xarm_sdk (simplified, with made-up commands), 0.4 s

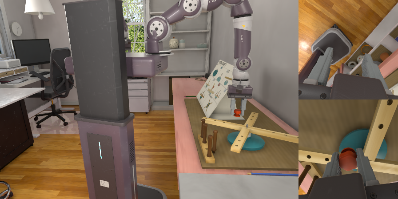R 104 -542 129, 0 0 -100, 10 -99 0, 31. L 442 189 313, 0 0 -100, 64 -76 0, 56. Base. Camera -829 -474 472, 89 34 -30, 35 -94 -4
right.set_servo_cartesian([104.4, -542.1, 129.2, -179.8, -0.1, 6.0])
right.set_gripper_position(282)
left.set_servo_cartesian([442.1, 189.0, 312.9, 179.9, 0.2, 40.2])
left.set_gripper_position(506)
base.move(0.0, 0.0, 0.0)

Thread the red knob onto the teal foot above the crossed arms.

right.set_servo_cartesian([74.7, -581.6, 140.8, -180.1, -0.1, -7.2])
right.set_gripper_position(229)
left.set_servo_cartesian([441.9, 188.9, 313.0, 179.9, 0.2, 40.2])
base.move(0.0, -0.2, 0.0)
